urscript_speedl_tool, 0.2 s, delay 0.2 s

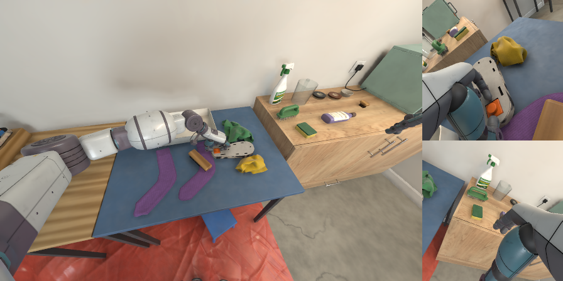R 608 328 267, 0 100 0, 5 0 100, 119, tips 21 -14 152, 30 130 154, 6 130 155. L 33 634 487, 2 100 4, -99 2 -12, 22, tips 23 -28 134, 26 -85 135, 8 -56 79. Base. Head 3 49. Camera 658, 0 75 66, 100 0 0

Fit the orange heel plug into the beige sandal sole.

speedl(in_tool([0.000, 0.000, 0.000, 0.00, 0.00, 0.00]), a=5) # right
rq_move(0) # right
set_thumb([0.000, 0.000, 0.000]) # right
set_index([0.000, 0.000, 0.000]) # right
set_middle([0.000, 0.000, 0.000]) # right
speedl(in_tool([0.005, -0.002, -0.084, 0.00, 0.00, 0.00]), a=5) # left
rq_move(197) # left
set_thumb([0.005, -0.004, 0.000]) # left
set_index([0.000, 0.000, 0.000]) # left
set_middle([0.000, 0.005, 0.023]) # left
set_base([0.000, 0.000, 0.00])
set_head([0.00, 0.00])
